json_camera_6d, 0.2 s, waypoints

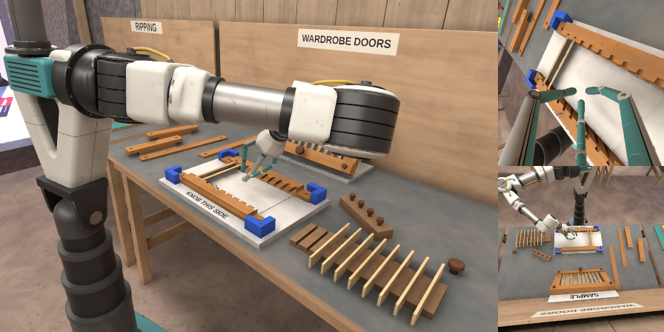R -7 26 1041, -42 55 72, 57 78 -26, 21, tips 0 -17 200, 15 9 200, -14 9 200. Base. Camera 549, 0 -91 -42
{"arm": {"position": [-0.007, 0.026, 1.041], "rotation": [0.704, -0.304, 0.641, 0.573, 0.777, -0.261], "gripper": 0.021, "thumb": [0.000, -0.017, 0.200], "index": [0.015, 0.009, 0.200], "middle": [-0.014, 0.009, 0.200]}, "base": [0.000, 0.000, 0.000]}

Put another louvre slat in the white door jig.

{"arm": {"position": [0.043, 0.053, 0.983], "rotation": [0.698, -0.301, 0.650, 0.633, 0.685, -0.362], "gripper": 0.022, "thumb": [0.000, -0.017, 0.200], "index": [0.015, 0.009, 0.200], "middle": [-0.014, 0.009, 0.200]}, "base": [0.000, 0.000, 0.000]}
